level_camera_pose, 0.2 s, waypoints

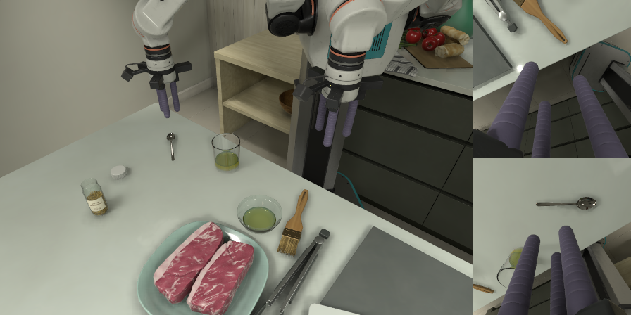R -201 465 782, 0 100 -1, -84 1 55, 30. L 195 404 569, 0 100 1, -57 0 82, 51. Camera 620, -1 63 77, 100 2 0
R450616446500600499416501555030 L549601392500600501443500582051

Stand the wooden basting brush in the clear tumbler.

R447624449500600499422500563030 L545611392500600500455500590052
